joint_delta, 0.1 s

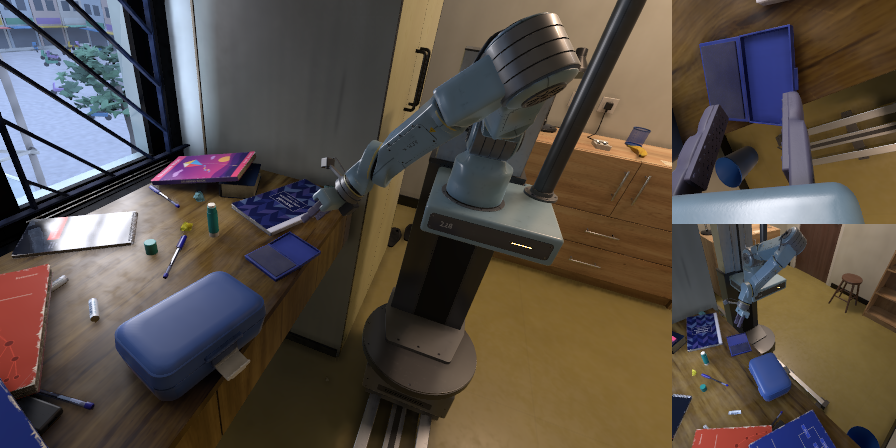R joints -1 59 -54 139 146 36 100, 334 -338 90, 11 -61 -79, -93 22 -30, 45. Torso joints 574. Base. Camera 1010 -90 527, -81 -24 -54, -35 93 11

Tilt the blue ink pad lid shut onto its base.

R479591470487536529581500 B500500500
